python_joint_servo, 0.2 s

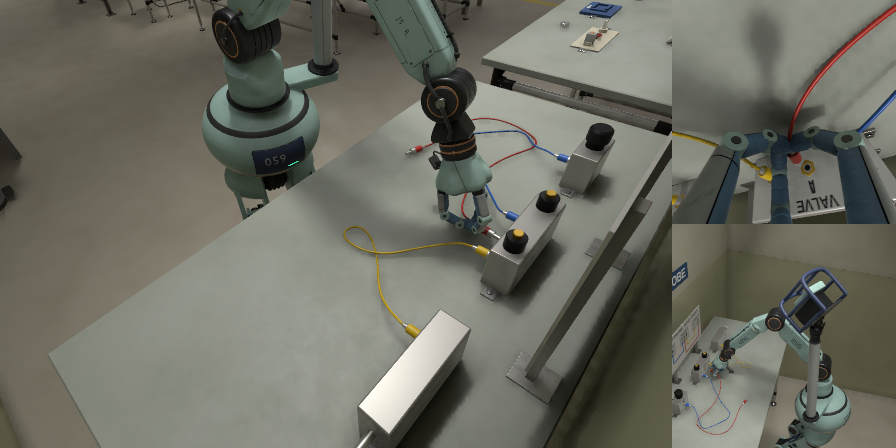R joints -22 36 97 -19 18 -19, 563 215 883, 37 8 -93, 50 82 27, 0, tips 0 2 131, 7 9 132, -10 -1 132. Torso joints 269. Camera 941 -205 1430, -66 26 -71, 42 90 -6
arm.servo_j([-0.376, 0.627, 1.692, -0.339, 0.322, -0.323])
arm.gripper.move(0.000)
arm.move_thumb(0.000, 0.002, 0.131)
arm.move_index(0.007, 0.009, 0.132)
arm.move_middle(-0.010, -0.001, 0.132)
torso.move(0.269)

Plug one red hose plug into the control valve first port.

arm.servo_j([-0.377, 0.626, 1.682, -0.321, 0.335, -0.378])
arm.move_thumb(0.000, 0.010, 0.125)
arm.move_index(-0.005, -0.003, 0.122)
arm.move_middle(0.004, -0.002, 0.122)
